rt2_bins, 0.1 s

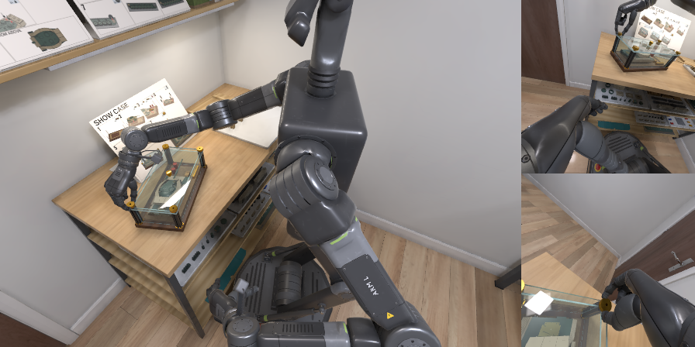R 547 74 127, 3 3 -100, 31 95 4, 8, tips 8 30 125, 22 62 125, 6 45 69, -10 42 62, -21 41 56. L 154 260 54, -21 -73 -66, -97 9 21, 96, tips 15 12 123, 21 -106 124, 4 -106 125, -13 -107 122, -28 -104 102. Base. Camera 43 551 804, 10 -71 -70, -99 -15 1

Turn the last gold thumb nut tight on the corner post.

0 128 128 128 128 128 128 255 128 128 128 127 128 128 128 128 128 128 128 128 128 128 128 128 128 128 128 128 128 0 128 128 128 128 128 128 128 128 128 128 128 128 128 128 128 128 128 128
